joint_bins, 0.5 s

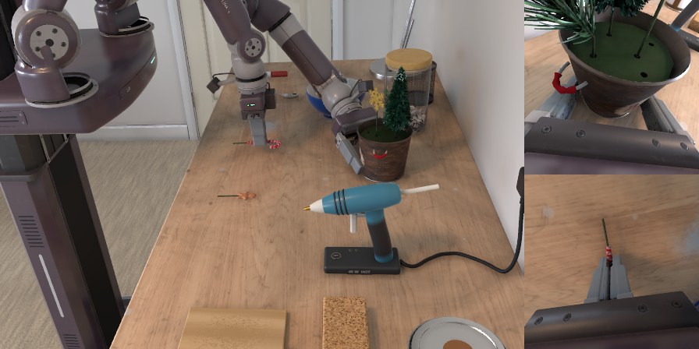R joints -31 25 52 79 -1 21 31, 390 6 38, 5 2 -100, -1 100 2, 6. L joints -10 76 29 37 105 45 42, 647 -65 21, 45 -77 -44, -86 -50 0, 89. Torso joints 809. Camera 559 -1079 614, -13 84 -52, 99 11 -8

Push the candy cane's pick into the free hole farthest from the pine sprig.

153 72 140 168 139 68 80 1 128 129 127 128 128 128 129 231 128
